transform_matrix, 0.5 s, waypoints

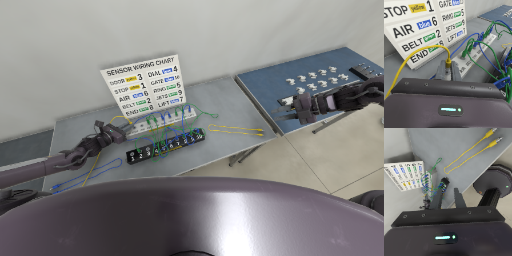R 447 -366 250, 22 65 -73, -54 -54 -64, 28. L 479 334 114, 79 -45 -42, -50 -87 0, 13. Base. Head 0 60. Camera 121 0 708, 50 0 -87, 0 -100 0
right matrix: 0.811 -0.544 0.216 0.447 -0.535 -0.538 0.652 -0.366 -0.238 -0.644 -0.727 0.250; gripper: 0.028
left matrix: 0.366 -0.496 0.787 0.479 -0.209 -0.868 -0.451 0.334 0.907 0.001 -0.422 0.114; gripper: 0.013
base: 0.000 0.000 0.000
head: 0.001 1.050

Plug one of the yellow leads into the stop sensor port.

right matrix: 0.811 -0.544 0.216 0.447 -0.535 -0.538 0.651 -0.366 -0.238 -0.643 -0.727 0.250
left matrix: 0.395 -0.497 0.773 0.478 -0.230 -0.868 -0.441 0.335 0.890 -0.004 -0.457 0.099; gripper: 0.000
head: -0.001 1.050
